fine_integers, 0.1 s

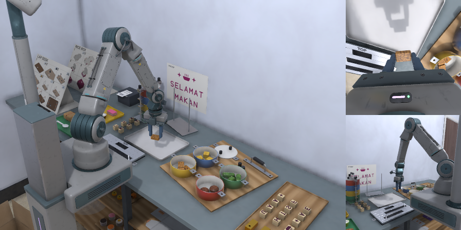R 478 52 117, 0 1 -100, 39 -92 -1, 44. Base. Camera -634 -1107 1091, 64 60 -47, 69 -73 1
47821,5215,11729,-30738,-6170,-88,4388,0,0,0

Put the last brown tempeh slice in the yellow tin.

47849,2600,11714,-31129,-3762,-91,4348,-3,0,2
